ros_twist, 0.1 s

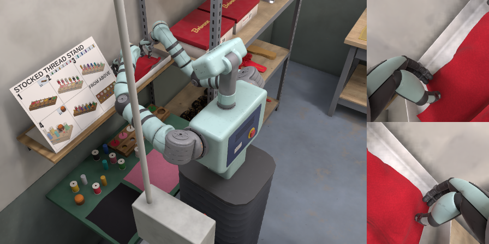R 630 -233 440, 4 0 -100, 100 2 4, 27, tips 12 20 105, 18 59 105, 4 59 105. L 621 -44 440, 4 0 -100, -100 0 -4, 27, tips 13 -20 104, 18 -59 105, 3 -59 105. Base. Camera -525 885 1544, 45 -55 -71, -79 -62 -2

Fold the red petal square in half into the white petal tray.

right_twist: {linear: {x: -0.002, y: -0.003, z: -0.024}, angular: {x: 0.00, y: 0.00, z: 0.00}}
right_gripper: {position: 0.027}
right_thumb: {thumb_x: 0.000, thumb_y: 0.000, thumb_z: 0.000}
right_index: {index_x: 0.000, index_y: 0.000, index_z: 0.000}
right_middle: {middle_x: 0.000, middle_y: 0.000, middle_z: 0.000}
left_twist: {linear: {x: -0.004, y: 0.001, z: -0.024}, angular: {x: 0.00, y: 0.00, z: 0.00}}
left_gripper: {position: 0.027}
left_thumb: {thumb_x: 0.000, thumb_y: 0.000, thumb_z: 0.000}
left_index: {index_x: 0.000, index_y: 0.000, index_z: 0.000}
left_middle: {middle_x: 0.000, middle_y: 0.000, middle_z: 0.000}
cmd_vel: {linear: {x: 0.000, y: 0.000}, angular: {z: 0.00}}
